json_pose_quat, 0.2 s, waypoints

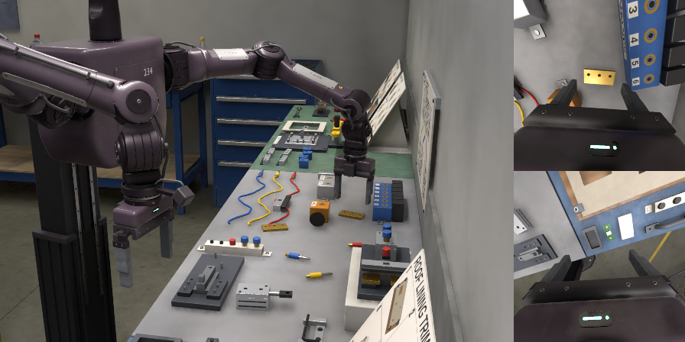R 384 -341 211, 0 0 -100, 0 -100 0, 110. L 497 525 61, 0 0 -100, 100 -8 0, 84. Base. Camera 971 -1124 694, -41 86 -31, 90 43 -1
{"right": {"position": [0.384, -0.341, 0.211], "rotation": [0.000, -1.000, 0.000, 0.001], "gripper": 0.110}, "left": {"position": [0.497, 0.525, 0.061], "rotation": [0.001, 0.735, 0.679, -0.001], "gripper": 0.084}, "base": [0.000, 0.000, 0.000]}

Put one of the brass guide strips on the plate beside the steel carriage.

{"left": {"position": [0.497, 0.523, 0.049]}}
